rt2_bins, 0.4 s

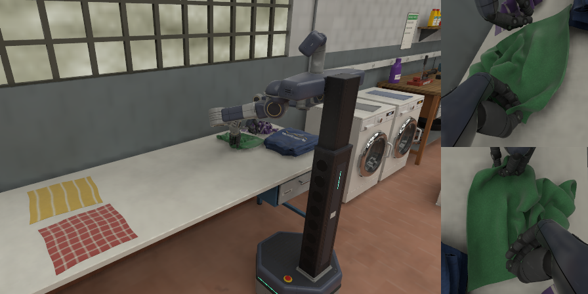R 567 -156 868, -24 -40 -88, 46 76 -47, 0, tips 14 41 124, 22 54 126, 3 54 126, -13 55 122, -28 56 109. L 542 38 823, 2 -2 -100, -71 71 -3, 1, tips 17 -43 122, 21 -60 125, 4 -59 125, -13 -54 121, -28 -57 109. Base. Camera -828 1268 1611, 72 -57 -40, -62 -78 0

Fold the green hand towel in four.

0 124 136 138 146 116 118 212 129 124 128 128 134 128 128 134 127 128 134 128 128 133 128 128 144 131 128 128 128 255 129 127 127 128 128 128 128 129 128 128 128 128 128 129 128 128 128 128
